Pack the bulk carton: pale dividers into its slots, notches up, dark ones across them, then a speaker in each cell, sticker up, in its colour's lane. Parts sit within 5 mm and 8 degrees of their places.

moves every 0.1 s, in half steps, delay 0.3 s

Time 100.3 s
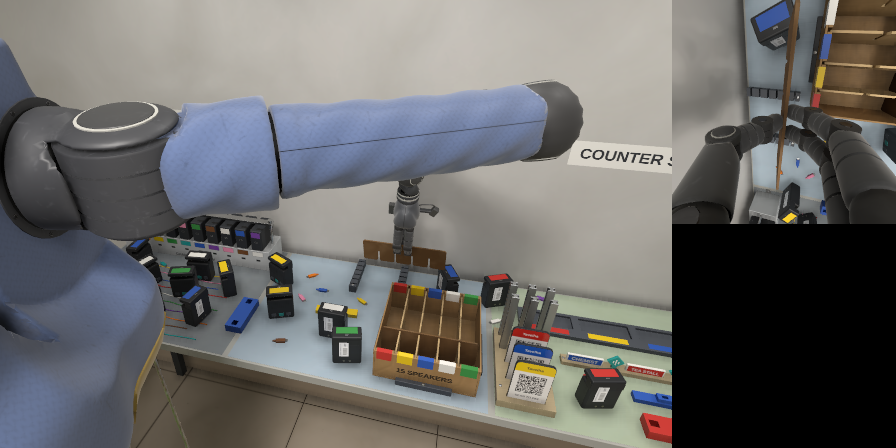C531 R556682512504599514473515405000t500488676i515511677m485510677e578550404

R546502389486500502500
R535502411488500502500
R524500437490500502500
R509498470
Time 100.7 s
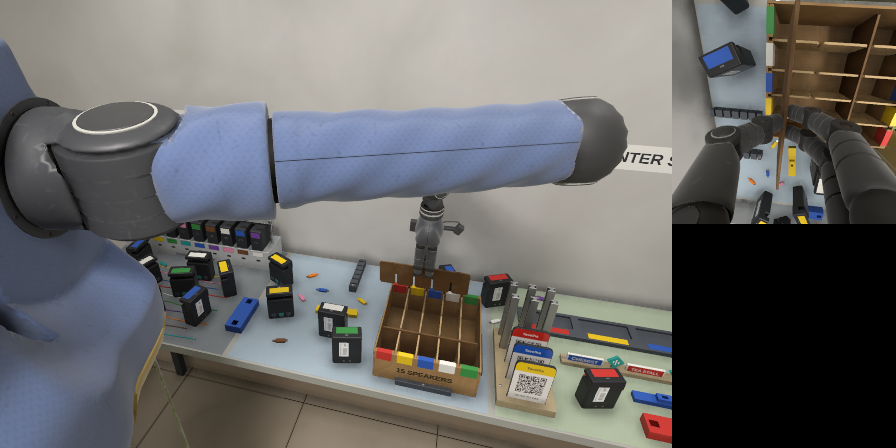C531 R567682486501600504473504404000t500488676i515511677m485510677e582552385

R500498490
hold
hold
R497508496494498501500
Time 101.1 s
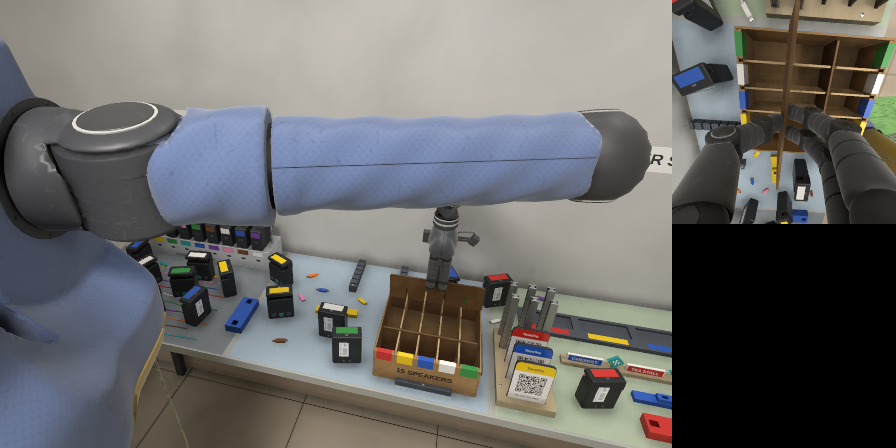C531 R570683478500600500473500404000t500488676i515511677m485510677e582552380

R497522496490494500500
R496528499491496497500i500494498m500496499
R494524499495498497500
R492514499
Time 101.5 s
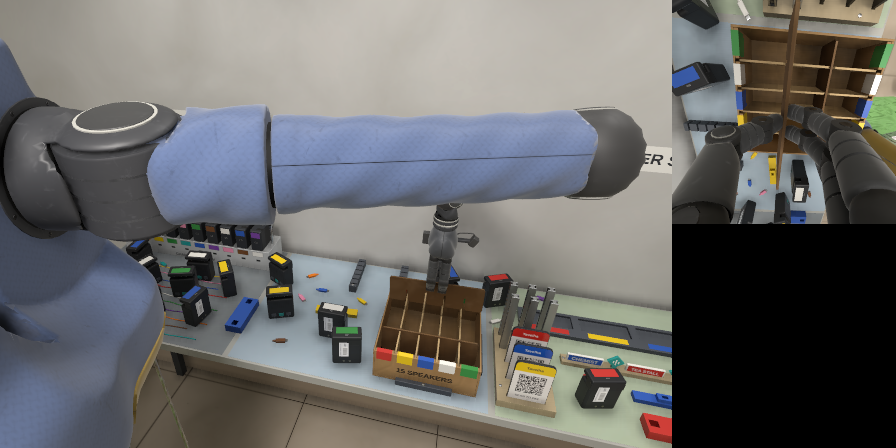C531 R570685477499600497474497403000t500488676i515511677m485510677e582552381

R490506500502500502500
R497512496503500506500i500495498m500494498
R505520495503500508500
R504516497
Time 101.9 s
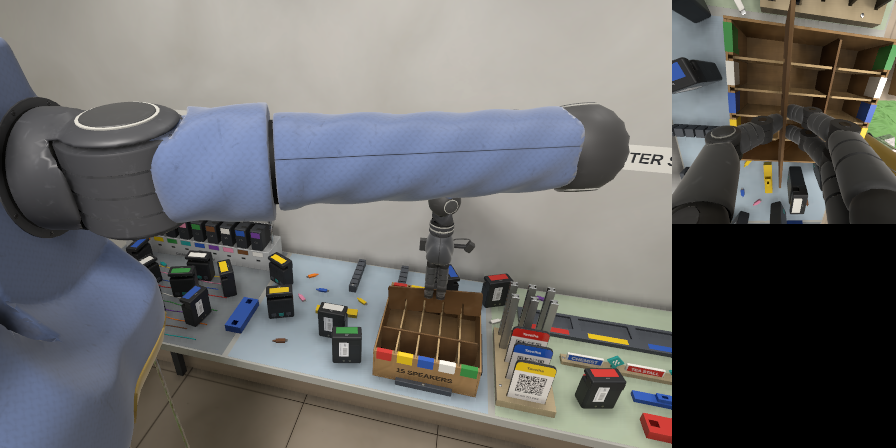C531 R569690478501600494476494403000t500488676i515511677m485511678e581553388

R502504498500500502500
hold
hold
hold
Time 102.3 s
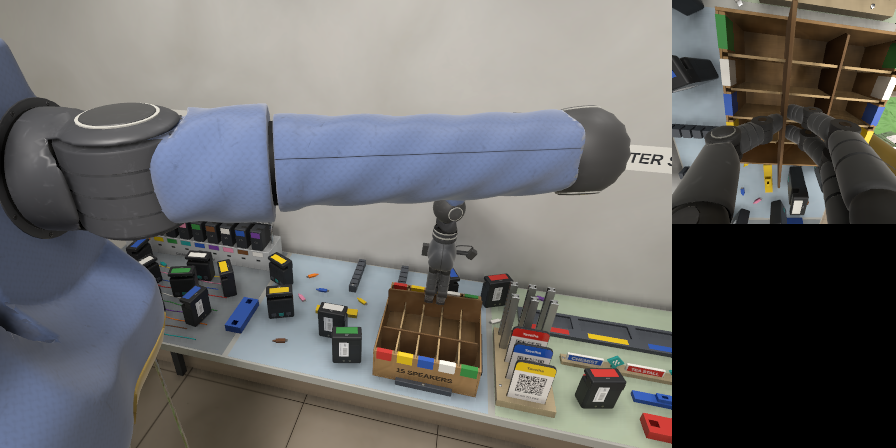C531 R570694477497600495476495403000t500488676i515511677m485510678e581554387

hold
R498514498
R498534498
R498544498
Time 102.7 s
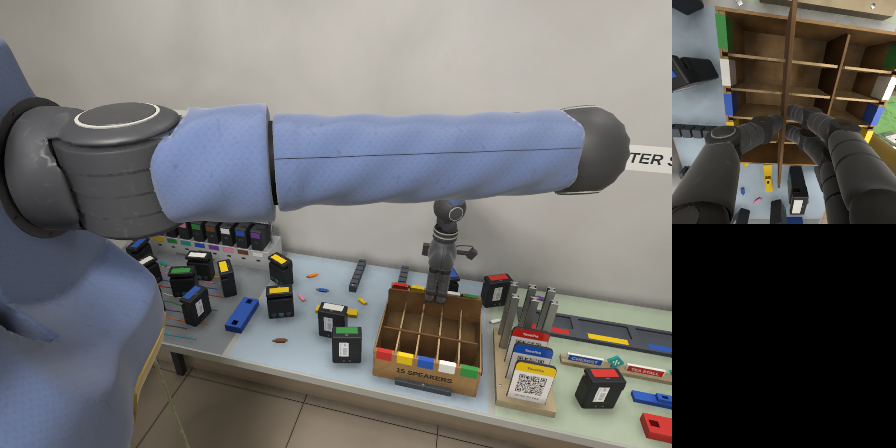C531 R570694477497600495476495403000t500488676i515511677m485510678e581554387

R498544498e495506527
R499534496
R499520496
R497508496
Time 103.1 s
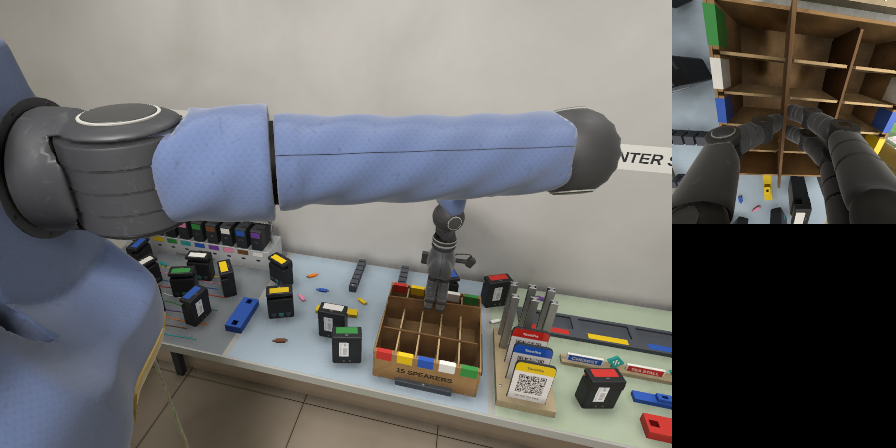C531 R570702478496600495476494403000t500488676i515511677m485510678e581555390

R497500496
hold
hold
hold
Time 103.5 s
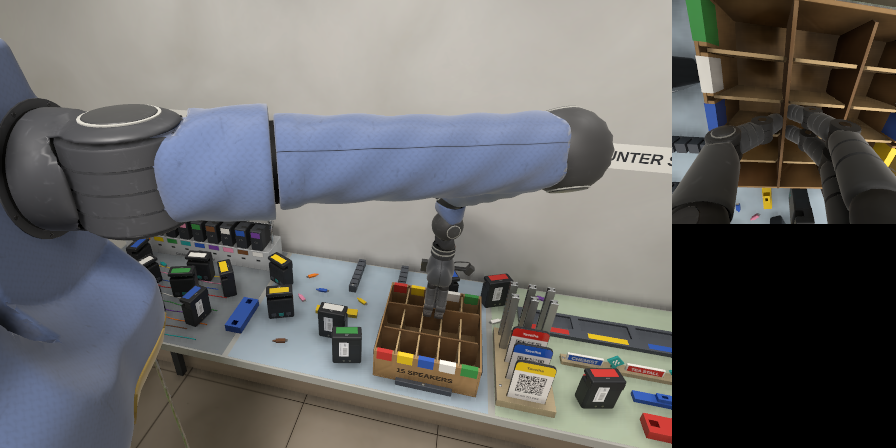C531 R570706477497600495476494403000t500488676i515511677m485510678e580556393

Rt500504498i500496498m500496498
Rt500501500i500499500m500499500
Rt500499500i500501500m500501500
Rt500498500i500502500m500502500
Rt500497500i500503500m500503500
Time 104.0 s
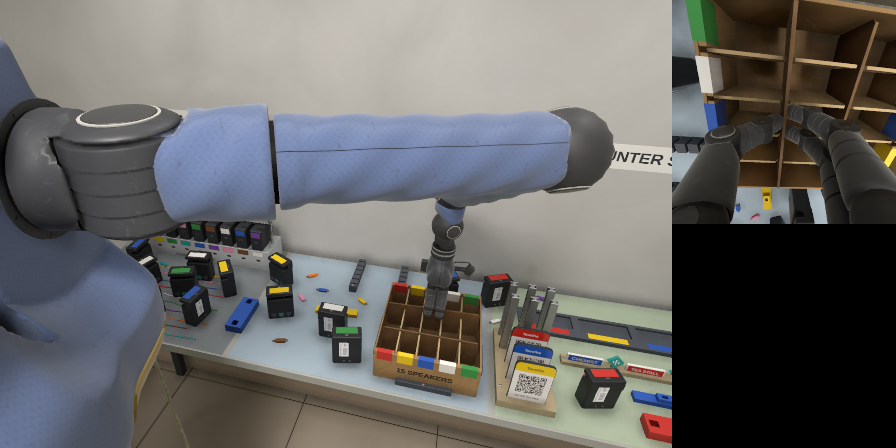C531 R570706477497600495476495403000t500488676i515511677m485510678e580556393

hold
Rt500499500m500503500
Rt500499500i500501500
Ri500501500m500502500
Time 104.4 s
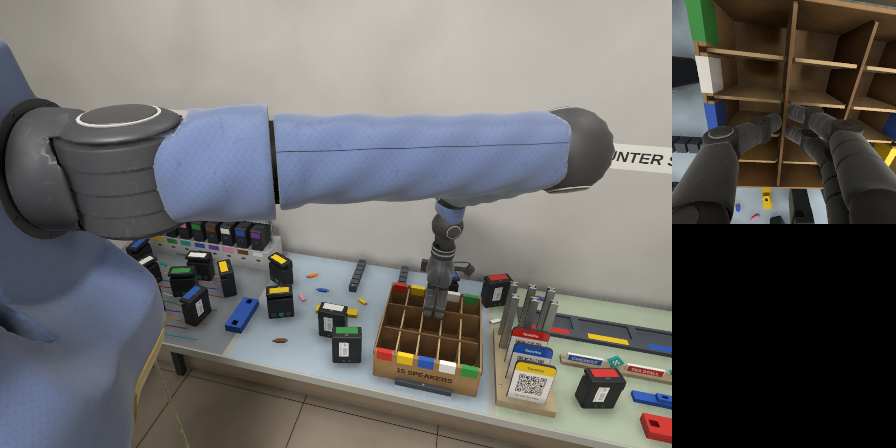C531 R570706477497600495476495403005t500485676i515513678m485513678e580556393

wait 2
R498476500500502500500t500491501i500509501m500508500
R501452508500508500500t500483501i500517501m500517500
R513434528502522500500t500481500i500519500m500519500
R523426553502538498500
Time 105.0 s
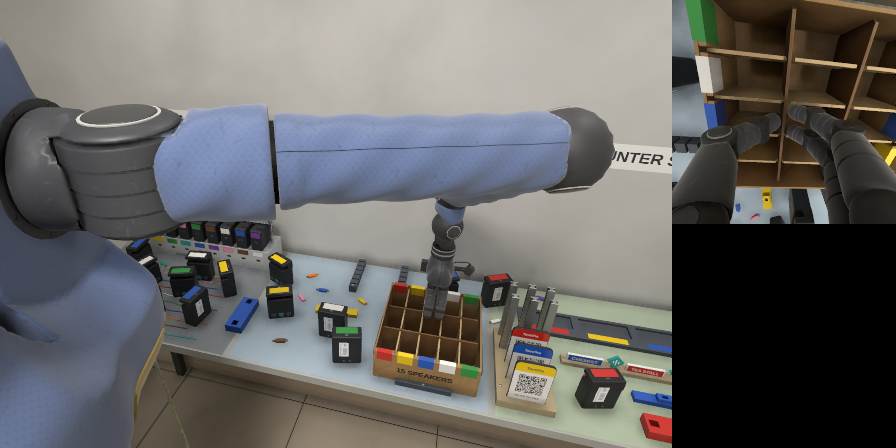C531 R570706477497600495476495403009t500484676i515515678m485515678e580556393

R533440575499554496500
R540462590499566496500i500503500e483494580
R541482594499570496500e477500589
R543490594501570496500e475508592
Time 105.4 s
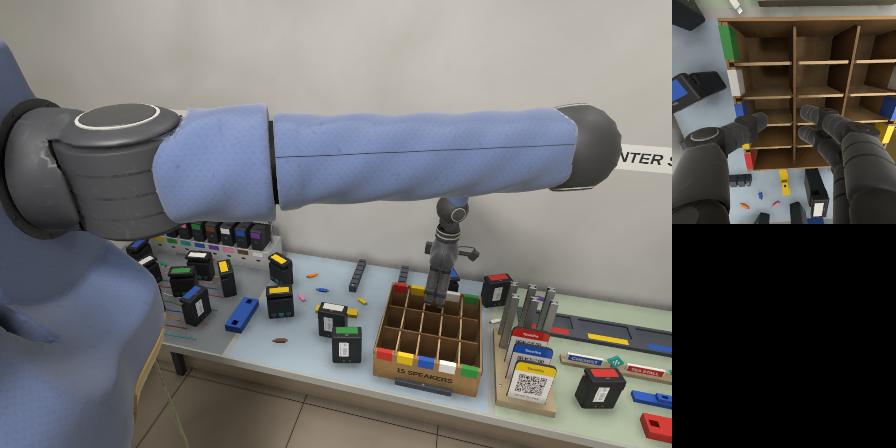C531 R573694484496600497461496408045t500466677i515532678m485533678e581554392

R540496588501566496500e469510589
R536496581503562495500
R527498562503548495500
R519498541501532496500
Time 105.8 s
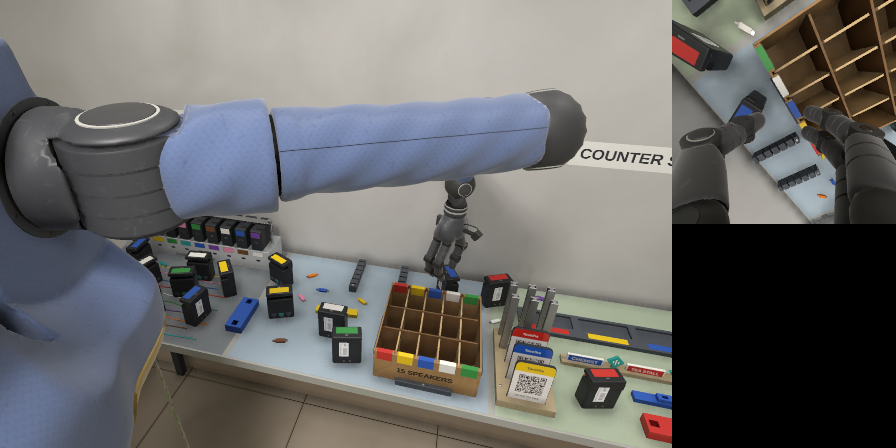C531 R584689507498600498416497445049t500463676i515535678m485535678e575554413

R510496521502516498500
hold
hold
hold
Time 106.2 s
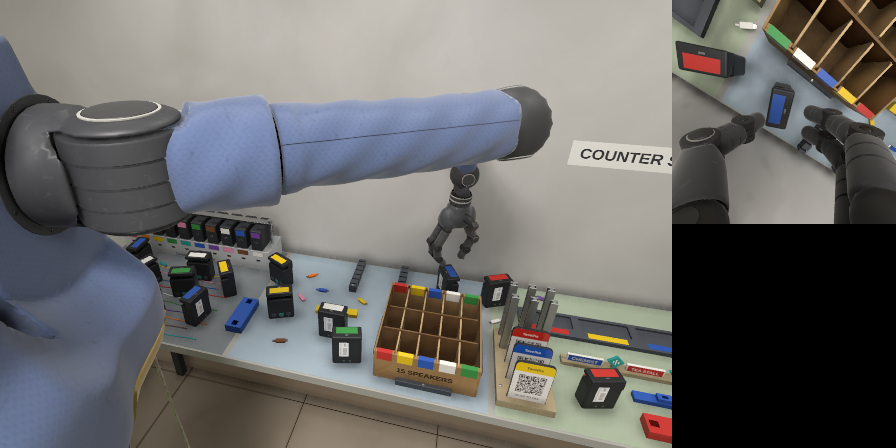C531 R590689520499600499403499474049t500463676i515535678m485535678e571556422

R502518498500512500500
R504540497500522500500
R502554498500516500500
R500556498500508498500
